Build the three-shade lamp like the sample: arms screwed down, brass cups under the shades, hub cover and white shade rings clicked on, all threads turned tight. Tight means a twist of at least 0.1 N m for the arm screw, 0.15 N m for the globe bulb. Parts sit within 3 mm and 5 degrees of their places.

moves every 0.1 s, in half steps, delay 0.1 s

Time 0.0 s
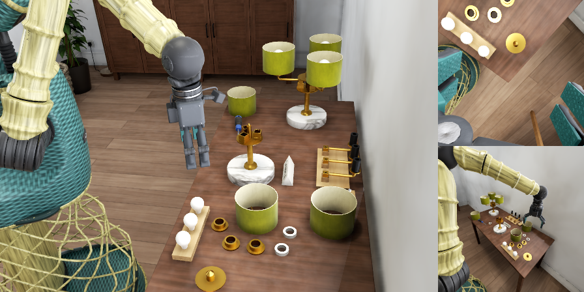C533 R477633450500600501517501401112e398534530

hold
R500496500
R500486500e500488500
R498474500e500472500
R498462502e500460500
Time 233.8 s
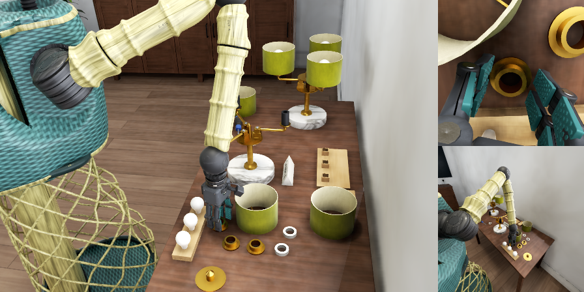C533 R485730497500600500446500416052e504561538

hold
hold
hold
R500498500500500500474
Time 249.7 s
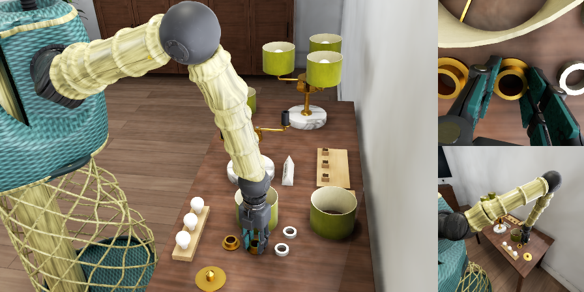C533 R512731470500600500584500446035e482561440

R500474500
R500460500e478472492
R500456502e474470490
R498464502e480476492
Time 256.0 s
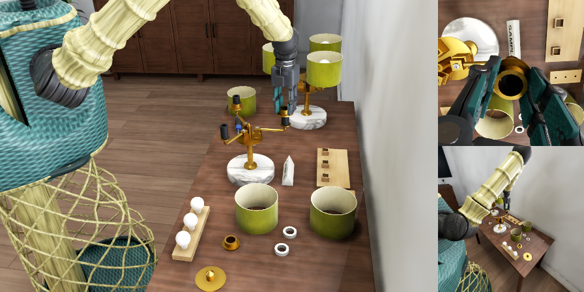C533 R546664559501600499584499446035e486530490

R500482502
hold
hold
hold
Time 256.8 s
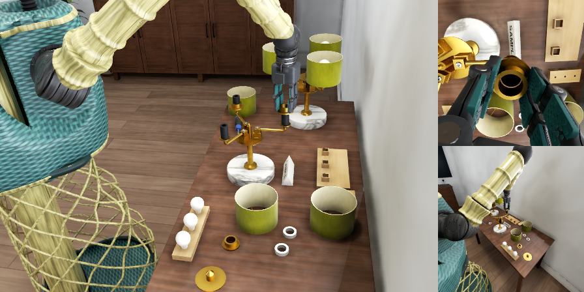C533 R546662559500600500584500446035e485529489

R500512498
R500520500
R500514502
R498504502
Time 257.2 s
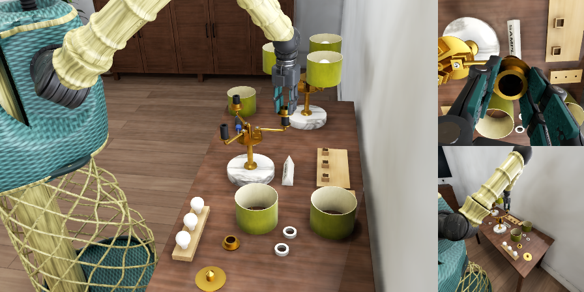C533 R546664559500600500584500446035e486530489

hold
R498498500
R500500500
R500508500
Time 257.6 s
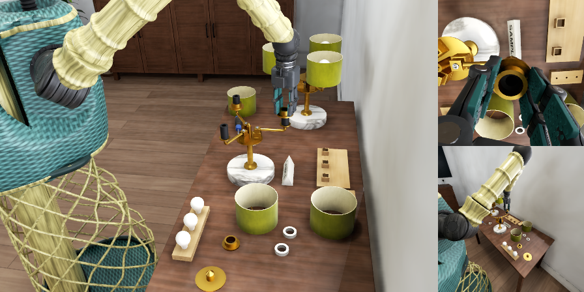C533 R546665559500600500584500446035e486530489

R500516500
R500528502
R498536502
R498534502
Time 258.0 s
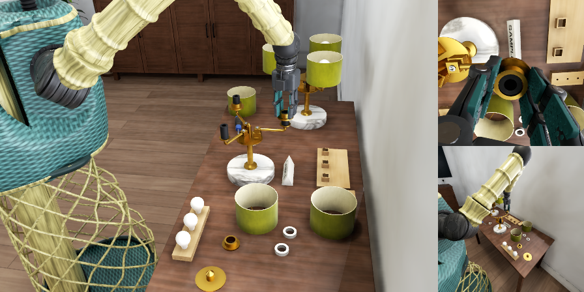C533 R546668559500600500584500446035e487531491

R498522500e512516500
R498510500e508512496
Re502504498
hold
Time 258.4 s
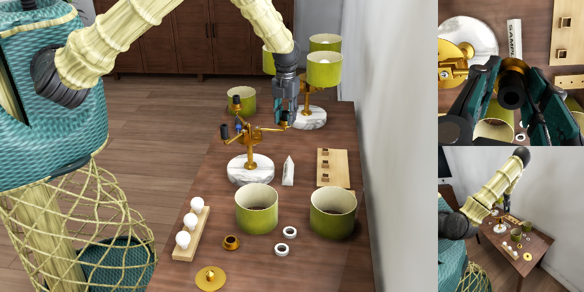C533 R546674559500600500584500446035e490534492

hold
hold
hold
R500498500500500500514
hold
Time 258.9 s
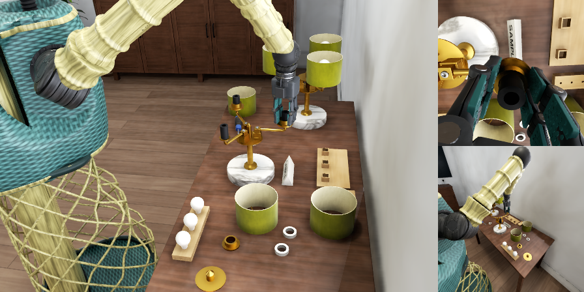C533 R546674559500600500584500446035e490534492

hold
hold
R500492500
R500478500
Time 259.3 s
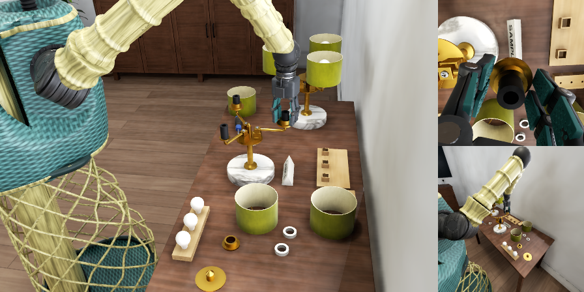C533 R546674559500600500584500446050e490534492

R498458498
R494440496
R486446482
R474470464
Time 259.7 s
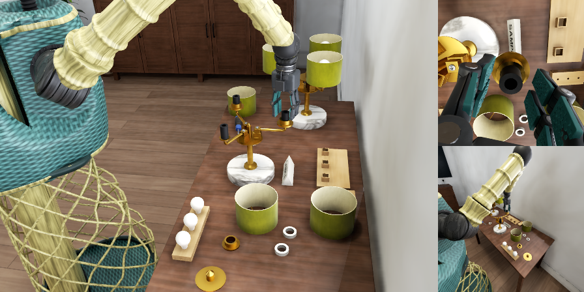C533 R546666559500600500584500446050e486530489

R464502446e478490450
R458528430500500502500
R452542422
R448546422
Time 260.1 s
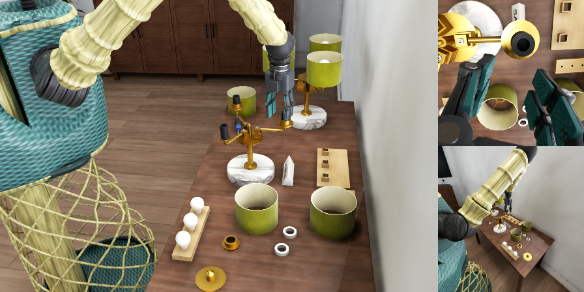C533 R539665547500600500584500446050e481527479

R446546424e482500456
R446544422e482504456
R448546420e482502458
R450546420e484502464
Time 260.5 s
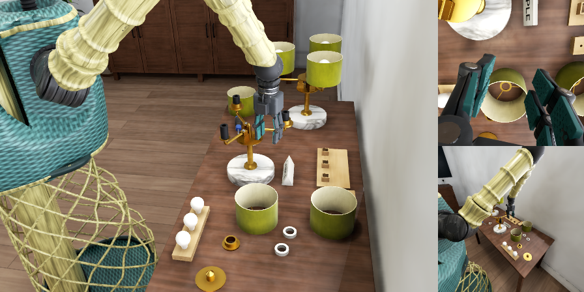C533 R528675530500600500584500446050e477528469

R448546422e486502466
R448544424
R448544424
R448546422500500500500e488506476
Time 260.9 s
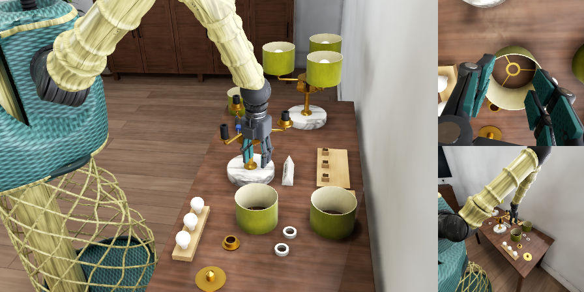C533 R517685513500600500584500446050e473528461

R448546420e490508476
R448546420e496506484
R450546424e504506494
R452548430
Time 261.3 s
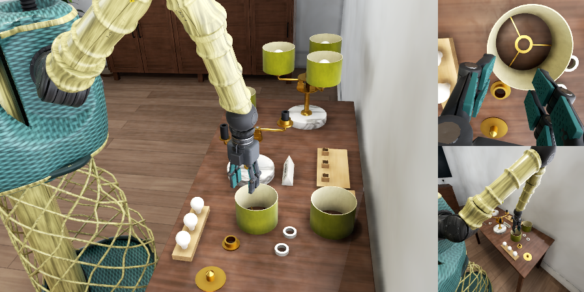C533 R506696496500600501584500446050e471530456

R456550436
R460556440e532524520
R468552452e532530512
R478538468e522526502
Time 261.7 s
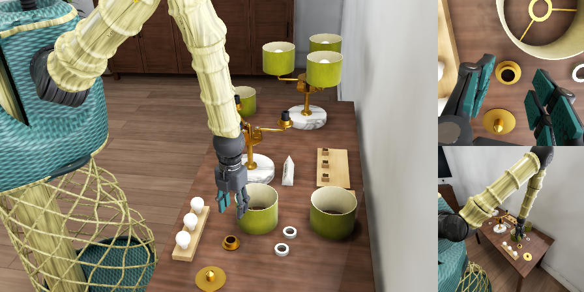C533 R496707481500600500584500446050e476533458

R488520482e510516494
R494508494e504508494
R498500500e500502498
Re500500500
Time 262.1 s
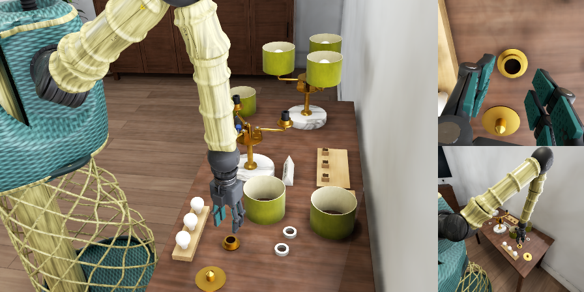C533 R493713476500600500584500446050e479537457

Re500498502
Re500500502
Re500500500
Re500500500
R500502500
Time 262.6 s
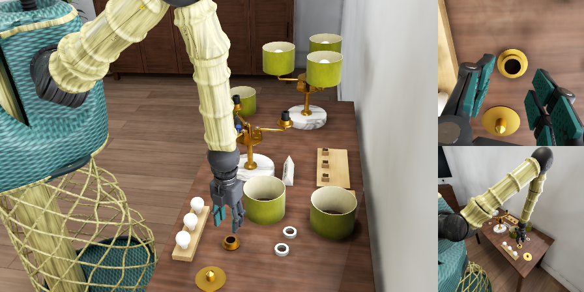C533 R493713476500600500584500446050e479537458

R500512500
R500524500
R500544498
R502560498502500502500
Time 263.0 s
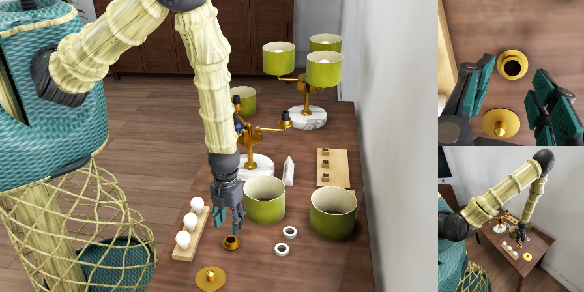C533 R493716476500600500584500446050e479541454

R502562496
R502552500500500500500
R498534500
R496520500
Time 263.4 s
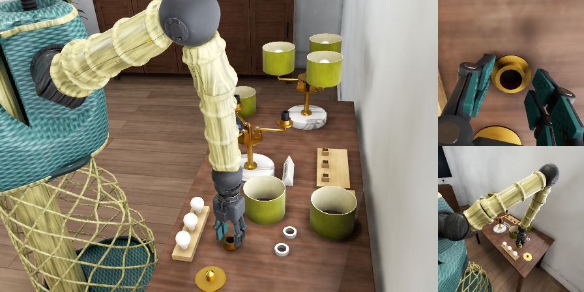C533 R494729475499600500584501446050e482555445

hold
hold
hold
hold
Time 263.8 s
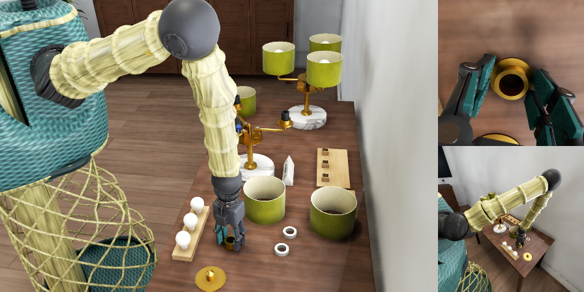C533 R494731475499600500584501446050e482559441

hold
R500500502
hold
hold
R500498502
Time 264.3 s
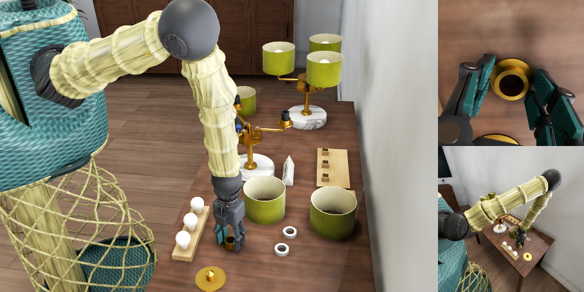C533 R494731475499600500584501446050e482559441

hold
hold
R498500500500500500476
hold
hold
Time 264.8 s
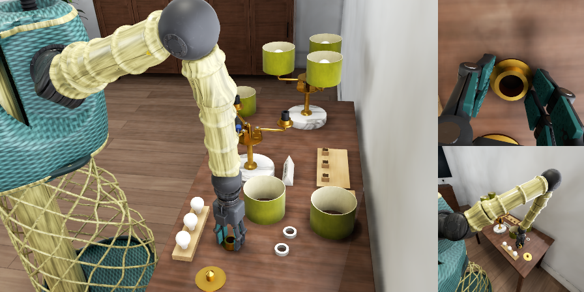C533 R494731476499600500584501446047e482559441

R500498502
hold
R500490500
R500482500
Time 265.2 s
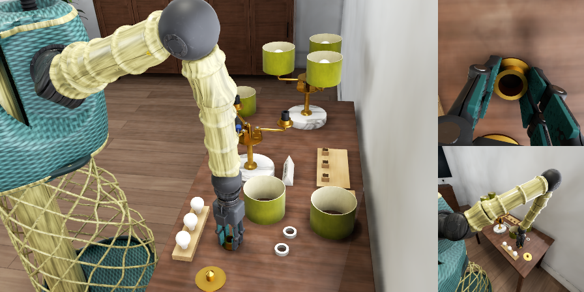C533 R494731476499600500584501446036e482559441

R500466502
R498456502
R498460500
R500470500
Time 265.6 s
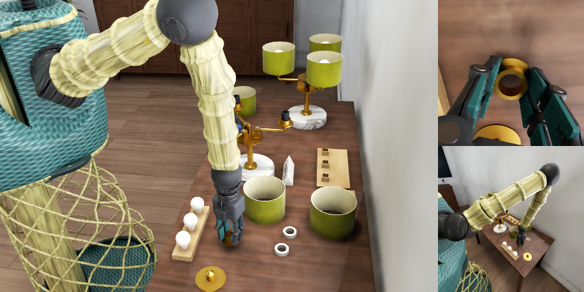C533 R494725476500600500584501446036e481551446

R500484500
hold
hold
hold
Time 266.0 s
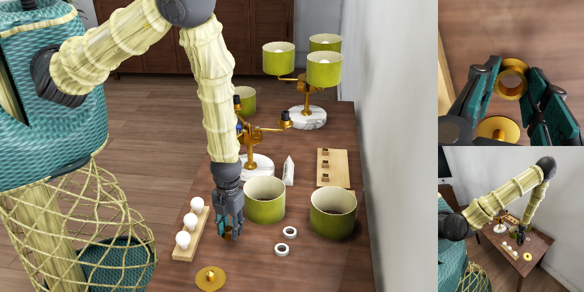C533 R494721476499600500584501446036e481546451

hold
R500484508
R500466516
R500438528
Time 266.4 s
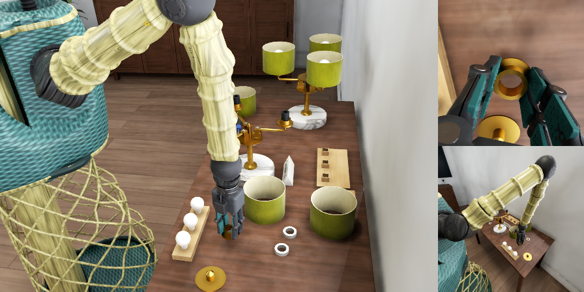C533 R494719476499600500584501446036e481545452

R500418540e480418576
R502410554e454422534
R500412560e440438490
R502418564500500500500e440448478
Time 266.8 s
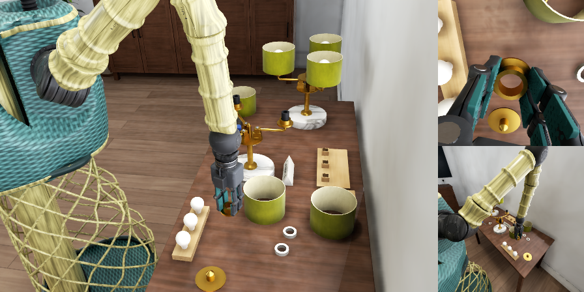C533 R494702486499600500584500446036e476529465

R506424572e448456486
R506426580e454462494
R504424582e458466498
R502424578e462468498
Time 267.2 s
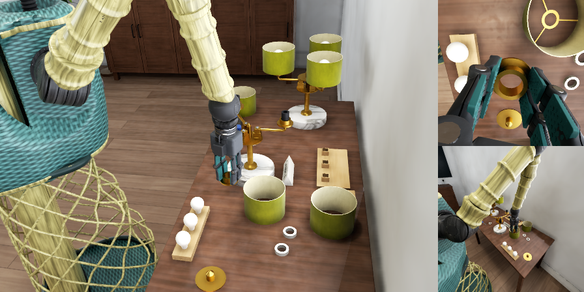C533 R496685502500600500584500446036e465519464

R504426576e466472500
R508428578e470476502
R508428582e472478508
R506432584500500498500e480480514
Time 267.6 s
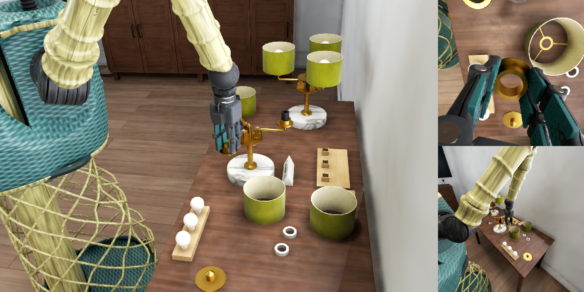C533 R496669519499600500584500446036e457511466

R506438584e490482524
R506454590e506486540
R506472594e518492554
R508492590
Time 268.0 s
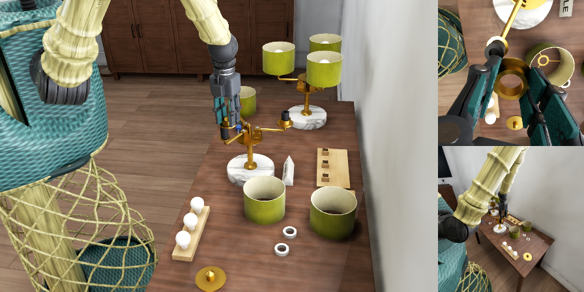C533 R497657538500600499584499446036e455507472

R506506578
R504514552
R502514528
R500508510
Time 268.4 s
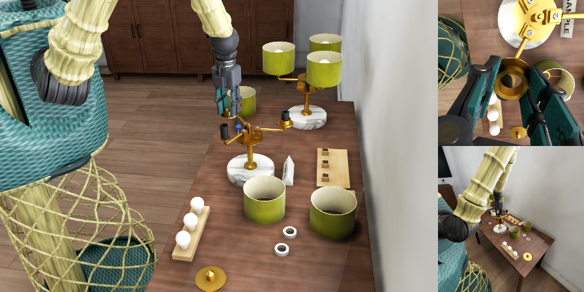C533 R498658552500600499584500446036e461506486

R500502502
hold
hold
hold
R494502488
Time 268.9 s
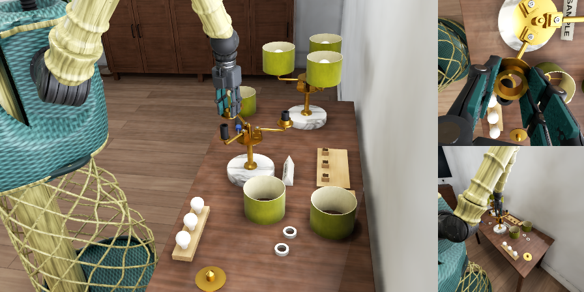C533 R498659553500600500584500446036e462507488

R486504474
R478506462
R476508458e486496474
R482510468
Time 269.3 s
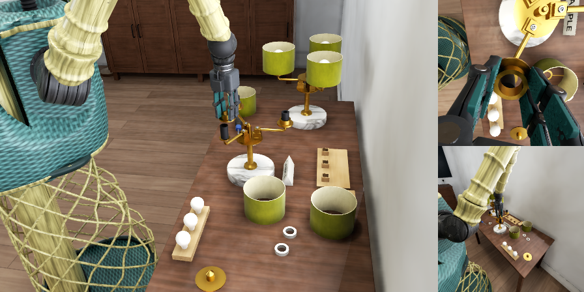C533 R496660548500600500584500446036e460506485

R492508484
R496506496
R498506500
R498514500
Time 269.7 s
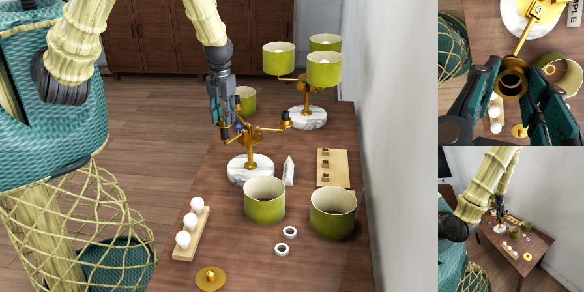C533 R494662543500600500584500446036e459506483

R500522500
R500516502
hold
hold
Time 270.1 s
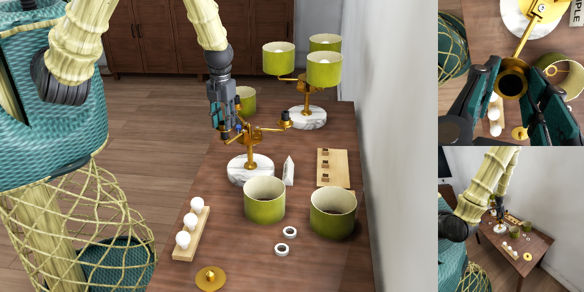C533 R494666543500600500584500446036e462507486

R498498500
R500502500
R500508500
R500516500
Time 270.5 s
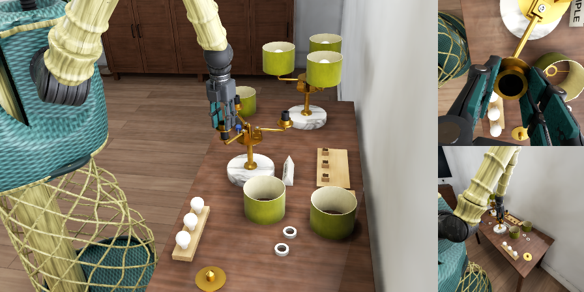C533 R493666543500600500584500446036e462507486

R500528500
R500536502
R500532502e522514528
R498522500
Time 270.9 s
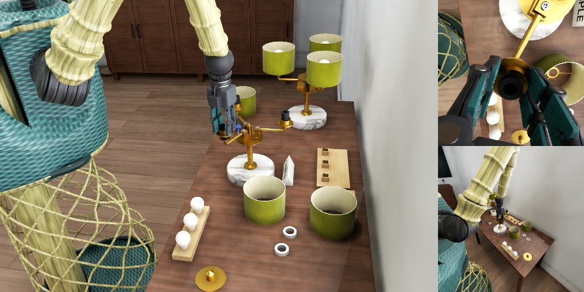C533 R494671543500600500584500446036e466509492

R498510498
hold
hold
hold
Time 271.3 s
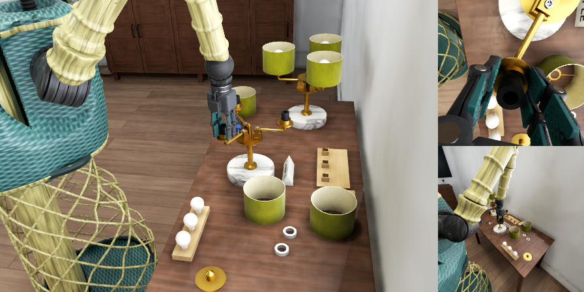C533 R494674543500600500584500446036e468510494

R500500500500500500514
hold
hold
hold
R498492502
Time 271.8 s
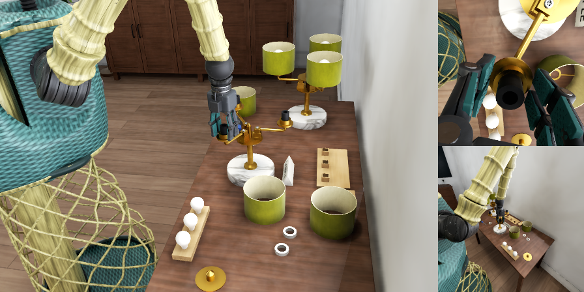C533 R494675543500600500584500446050e468510494

R498478502
R500456498
R498434492
R496434478500504500500e446480426
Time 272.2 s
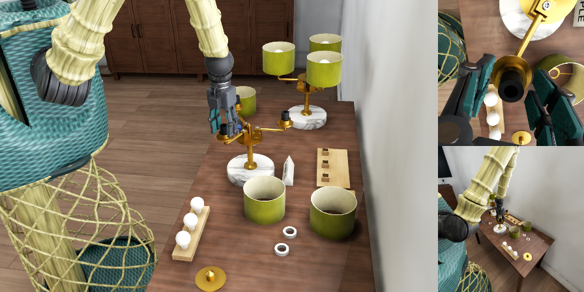C533 R494670543500600500584500446050e464508490

R492454456500508500500e450486428
R490486434500510500488e462494440
R488516420500512500500e476500458
R486536412498514500500e488504472
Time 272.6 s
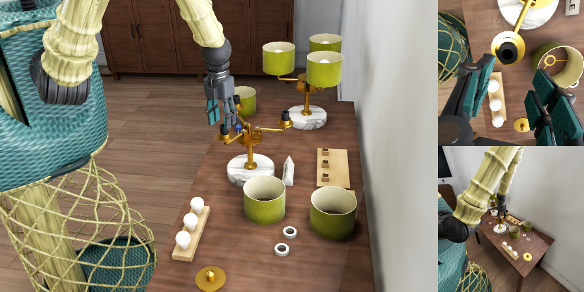C533 R492660534501600500582500442050e453505474

R486546410498514500500e498506484
R484552410498514500500e506508492
R484552410498514500500e512510498
R486552410498514500500
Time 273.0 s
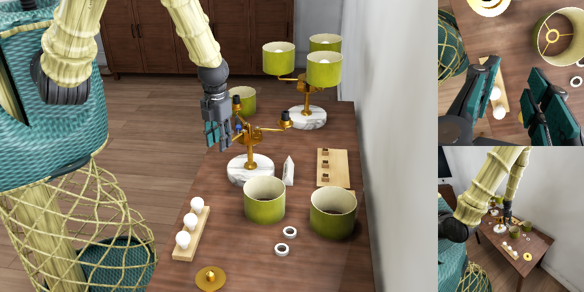C533 R489669514500600500575500434038e452507469

R486552412498514500500
R486552412498514500500
R486552410498514500500
R486552410498514500500e532526498
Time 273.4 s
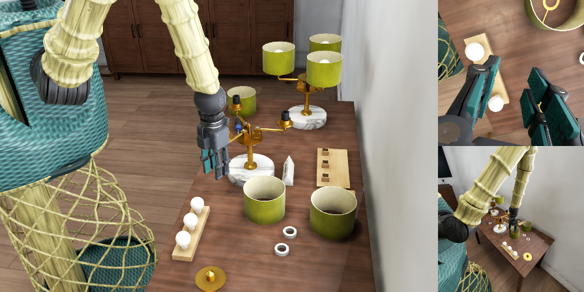C533 R486681495500600500568500427038e457510468

R486552410498514500500e536530498
R486552410500514500500
R486550410498514500500
R486550410498514498500
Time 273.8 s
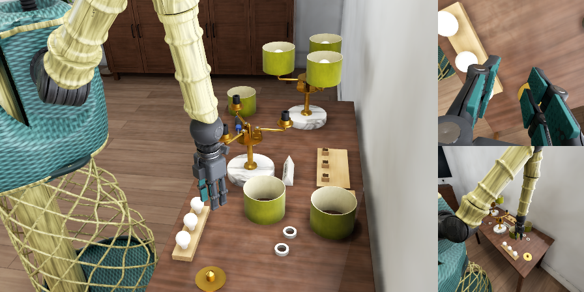C533 R483693475500600501560501420038e463517463

R486550412498512498500
R488550414498512500500
R488548414498514500500
R488540426500512500500
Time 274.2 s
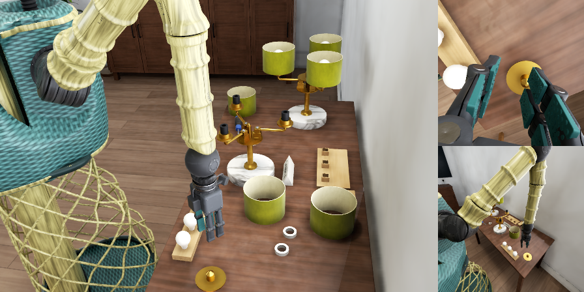C533 R480704456500600500552500414038e471527459

R492526450498508500500
R496512474
R500502494
hold
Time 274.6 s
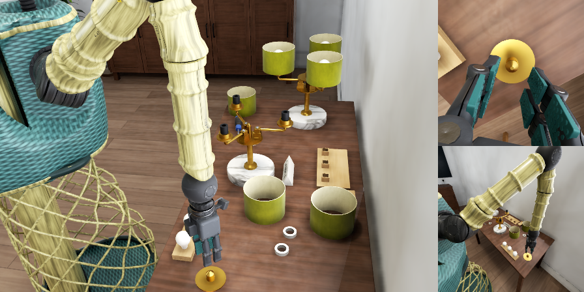C533 R478712444500600500546500411038e471533451

hold
hold
hold
R502504496
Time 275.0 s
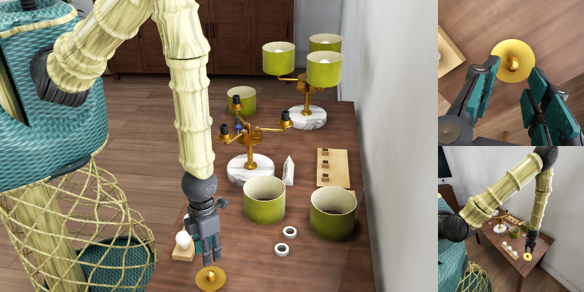C533 R478711444500600499546499411038e472533452

R502504496
hold
hold
R500506502
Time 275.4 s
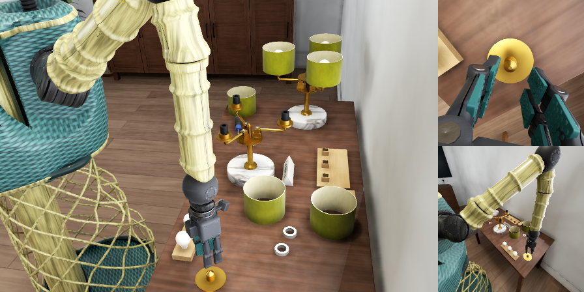C533 R479712443500600500546500411038e472534451

R500520500
R498536498
R498548498
R498554502
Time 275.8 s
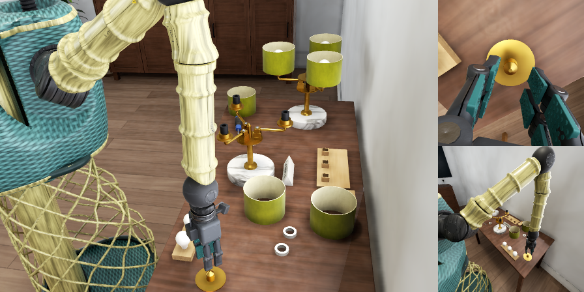C533 R479716443500600499546499411038e480539457

R496552500
R498546498
R500536500
R498524500
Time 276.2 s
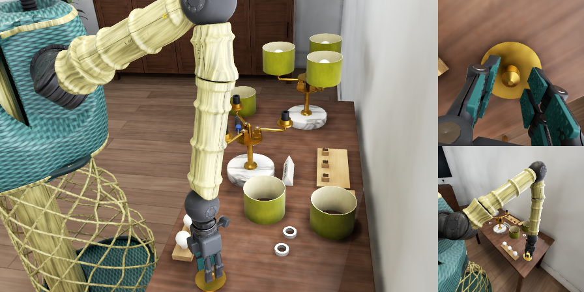C533 R478728443500600499546500411038e492552465

R500514502
R500506500
hold
hold
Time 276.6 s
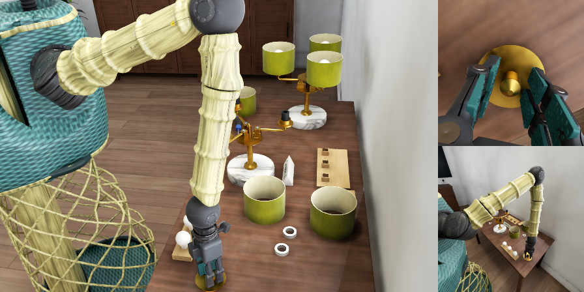C533 R478732443500600500546500411038e495557466

R498498502
R498498502502500500471
hold
hold
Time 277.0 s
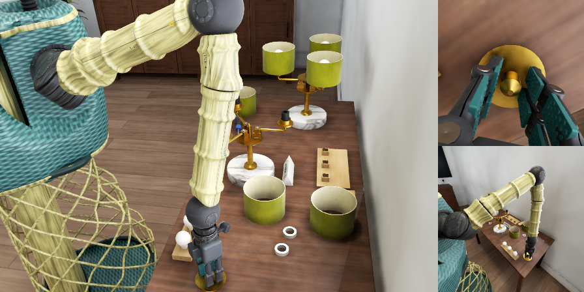C533 R478732443500600500546500411023e494557465

hold
hold
R500494502
R500484500
